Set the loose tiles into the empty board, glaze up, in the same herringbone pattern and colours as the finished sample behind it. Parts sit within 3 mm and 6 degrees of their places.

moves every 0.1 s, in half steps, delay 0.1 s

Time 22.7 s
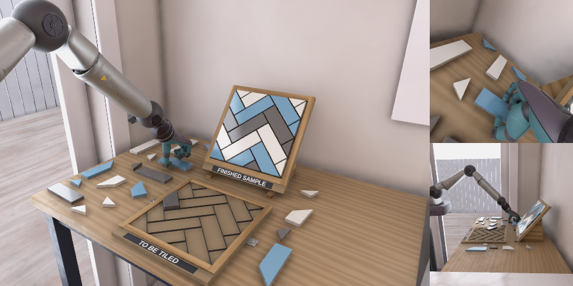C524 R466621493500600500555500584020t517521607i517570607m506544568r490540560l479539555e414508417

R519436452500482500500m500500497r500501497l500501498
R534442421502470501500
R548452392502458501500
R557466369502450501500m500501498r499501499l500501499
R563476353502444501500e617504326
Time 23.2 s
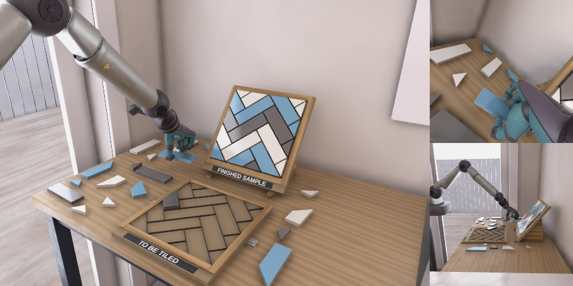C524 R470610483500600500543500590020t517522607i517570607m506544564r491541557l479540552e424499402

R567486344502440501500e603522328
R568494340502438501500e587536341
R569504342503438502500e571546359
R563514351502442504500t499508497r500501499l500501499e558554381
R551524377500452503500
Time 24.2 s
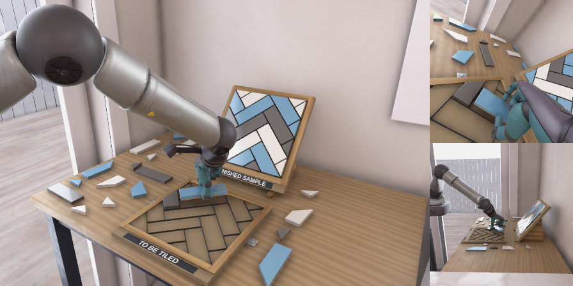C524 R491613435499600500480500598021t517522607i517571607m506545563r490543556l478542550e450511357

hold
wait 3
R494498501
hold
hold
hold
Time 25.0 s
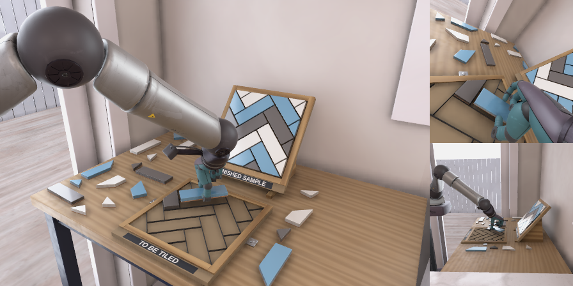C524 R491614435498600500480500598021t516522607i517571607m506545563r490543556l478542550e451511357

hold
R498510499
R498520499
R498526499
R498524499
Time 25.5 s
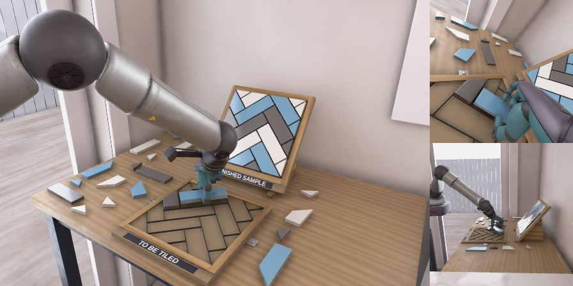C524 R491616435498600500480500598021t516522607i517571607m506545563r490543556l478542550e451512357

R498516499500500500500
hold
hold
hold
hold
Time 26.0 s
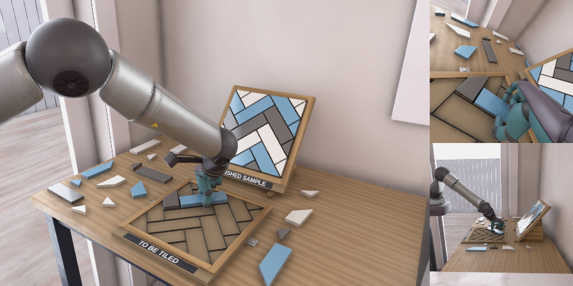C524 R491619435498600500480500598021t517522607i517571607m506545563r490543556l478542550e452514358

Rt500504499i501496499
Rt499500500i500499500
Rt500498500i500502500
Rt498496500i499504500
Rt498494501i499507500m500499503r500499502l500499501
Rt499496500m500499506r500498506l501498505
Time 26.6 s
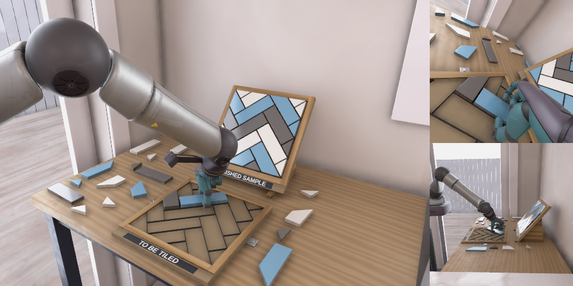C524 R491619435498600500480500598025t516519607i516573608m506545563r490543556l478542550e452514358

Rt501498500r500499504l500499504
Rm500500506r500499503l501498504
Rm500500506r500499505l501499504
Rl501499504
R497492500r500500504l500501503
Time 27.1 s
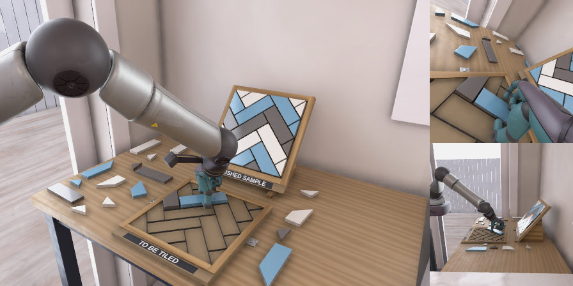C524 R491619435498600500480500598029t516516607i516578608m506543572r490540563l479539557e452514358

R494480501l500500502
R480468508500494500500r500500501
R454460516500488500500
R422460530500478500500
R388468543500468500500
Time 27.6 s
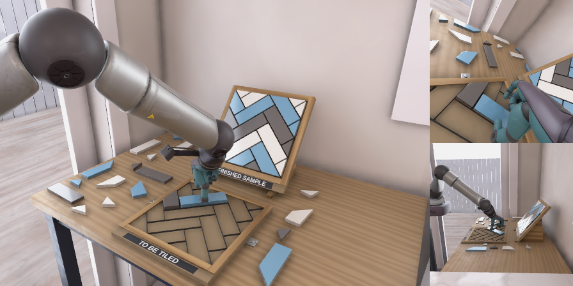C524 R487614437498600500476500597030t516516607i516578608m506543574r490540566l478539560e451511358

R365478551501460498500
R352488556501456498500
R348494558501456498500
R346496560500456500500
R345500559500456500500
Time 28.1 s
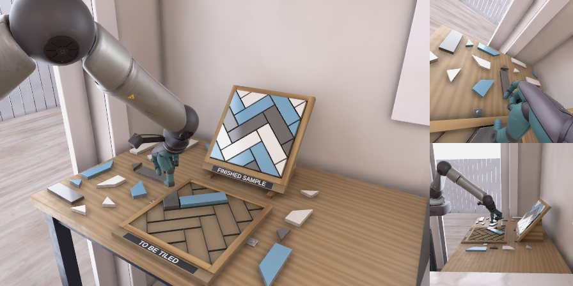C524 R457611449499600500448500585030t516516607i516578608m506543574r490540566l479539560e446504365

R345502559500454500500
R352506556501456498500
R362512551501460498500
R386518542500468500500
R420524529500478500500
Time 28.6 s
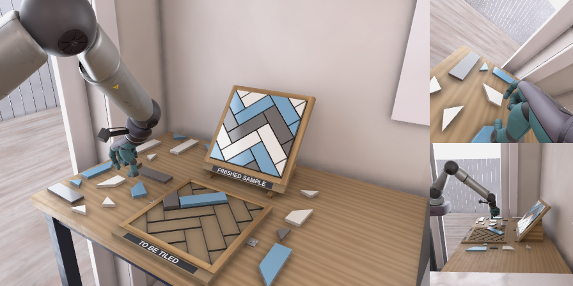C524 R431612460500600500427500568030t516516607i516578608m506543574r490540566l479539560e443504375

R452522515502486501500
R477514505
R490506500
hold
R498500499500500500500
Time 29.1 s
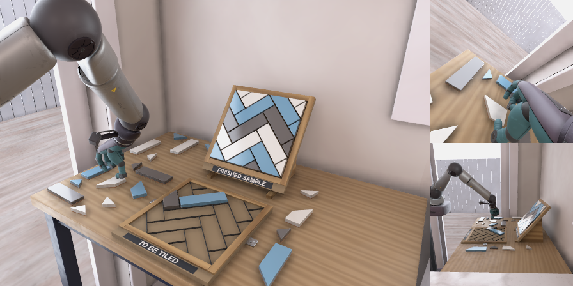C524 R423616463500600500421500562030t516516607i516578608m506543574r490540566l479539560e443507381

hold
R500500500
R498508499
R498518499
R500526497
R501530498
R501526498
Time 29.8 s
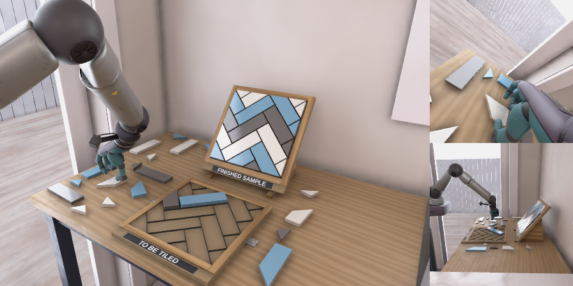C524 R423619463500600500422500562030t516516607i516578608m506543574r490540566l479539560e444509383

R498520499
hold
R498504499
hold
hold
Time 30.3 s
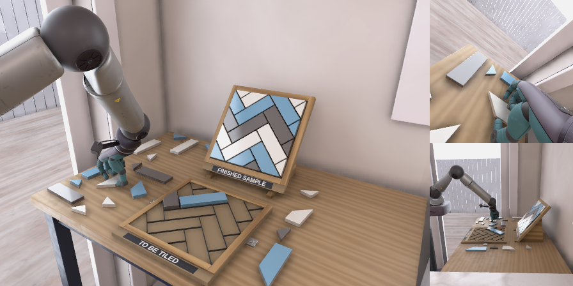C524 R423622463500600500422500562030t516516607i516578608m506543574r490540566l479539560e445511383

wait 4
R500500497
hold
hold
Rt501504499i501495500
hold
Rt501505499i501495500
Rt500504500i500495500
Ri500495500
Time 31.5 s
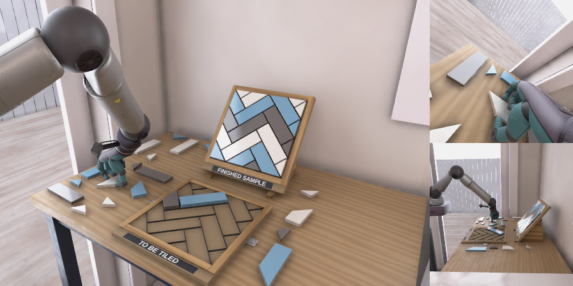C524 R423622463500600500422500562023t517520606i517573608m506543574r490540566l479539560e445511383

Rt500498500i500499500
Rt500500499i500498499r500500499l500500499
Rt500503499i501496498m500500497r500500497l501500498
Rt500506499i501495498l501501497
Rm500500497r500500497
R498494499t501506498i501493498m500500497r500500497l501500497
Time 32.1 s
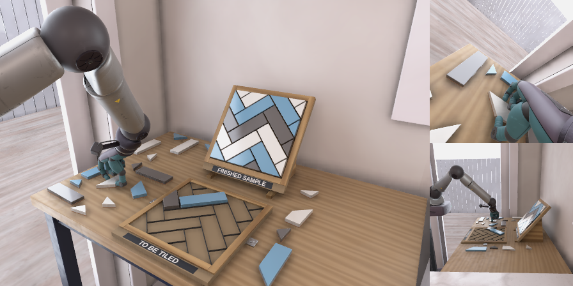C524 R423622463500600500422500562021t517521606i517570607m506544571r490540563l479539557e445511383

R498486499m500500497r500500497l500500498
R498474499500502500500t500506498m500500497r500500497l500500498
R502458497500504500500m500500497r500500497l500500498
R507450490500512500500
R514448480500524500500m500500497r500501498l500501498
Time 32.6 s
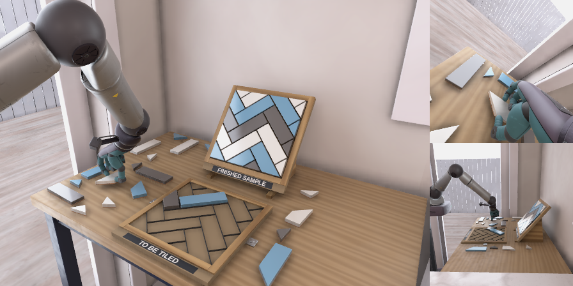C524 R423617462500600500423500564020t517522607i517571608m506544566r490540559l479539553e443507381

R523454472500540500500
R530466465500552500500
R536478460500562500500m500501498r500501499l500501499
R541488456500568500500
R544494453500572500500
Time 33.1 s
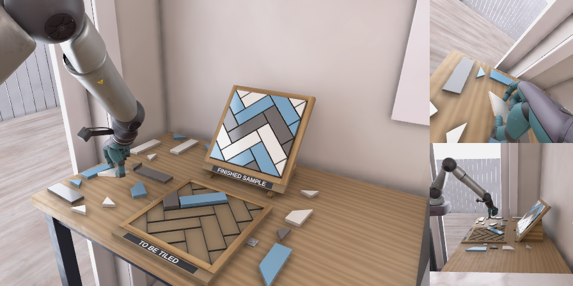C524 R428611457500600500446500584020t517522607i517571608m506544563r490541557l478541552e440499373

R543496450500574500500r499501499l500501499
R543498450500576500500
R543498450500576500500
R545498451500576500500
R545498451500576500500
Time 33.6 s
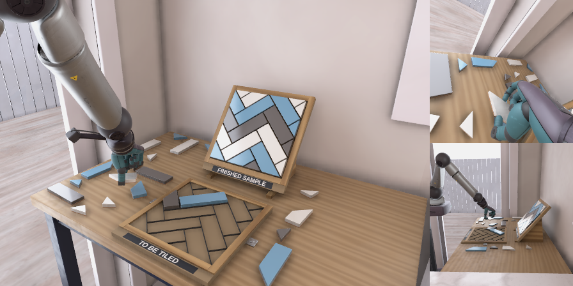C524 R437610447499600500495500600021t517522607i517571608m506545563r490542556l478542551e436491364

R546498449500576500500
R544498448500576500500e474474496
R543498450500576500500e473476503
R544500448498576499500e473478510
R543498450498576499500e473480517
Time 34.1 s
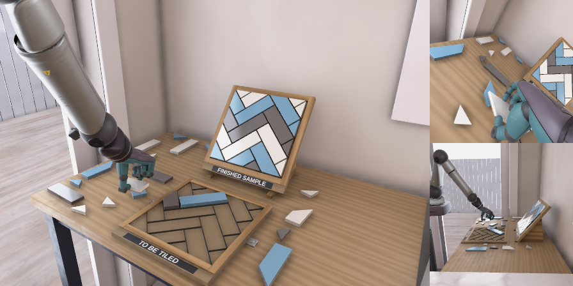C524 R447610438499600501547500588021t517522607i517571608m506545563r490542556l478542551e431486362

R543498450498576499500e475482521
R543498450500576500500e477484525
R543500450500574500500e480488528
R542504451500572500500e487494528
R541508453498568499500e496502526
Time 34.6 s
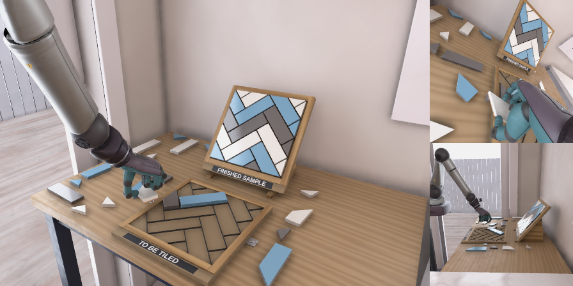C524 R456610428499600501585500552021t517522607i517571608m506545563r490542556l478542551e427483365

R532512462498558499500
R524518470498542499500
R514516480500526500500
R507512487500514500500
hold
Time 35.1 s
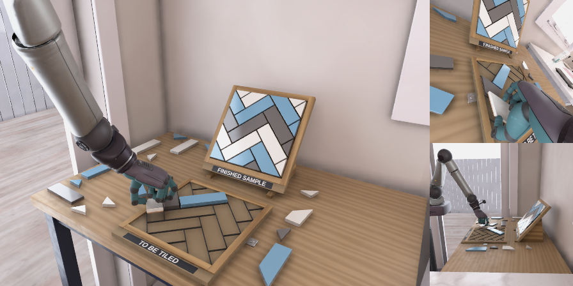C524 R462613421499600501598500521021t517522607i517571608m506545563r490542556l478542551e428484370

hold
hold
R498506499498500499500
R498512499497500498500
R497520500
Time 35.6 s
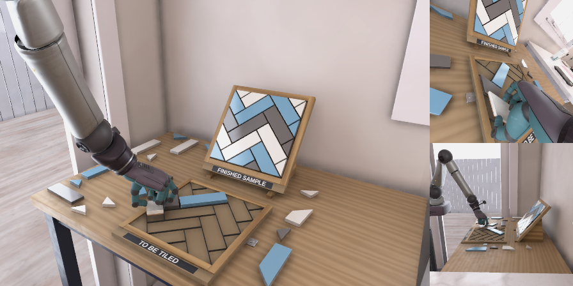C524 R462614421500600501598500520021t517522607i517571608m506545563r490542556l478542551e428485370

R497522500
R498520499
R500516497
hold
hold
